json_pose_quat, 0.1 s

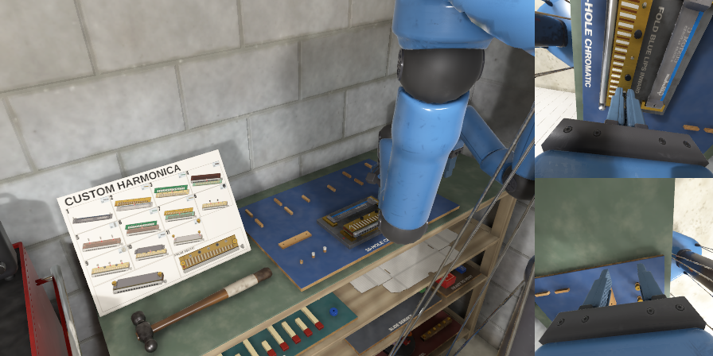R 390 -318 94, 0 0 -100, -100 0 0, 47. L 379 -60 65, 0 0 -100, 100 0 0, 7. Base. Camera -287 726 757, 74 -43 -51, -53 -85 -5
{"right": {"position": [0.390, -0.318, 0.094], "rotation": [0.001, 0.707, -0.708, 0.000], "gripper": 0.047}, "left": {"position": [0.379, -0.060, 0.065], "rotation": [0.000, 0.706, 0.708, -0.002], "gripper": 0.007}, "base": [0.000, 0.000, 0.000]}

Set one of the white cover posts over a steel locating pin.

{"left": {"position": [0.379, -0.060, 0.064], "gripper": 0.014}}
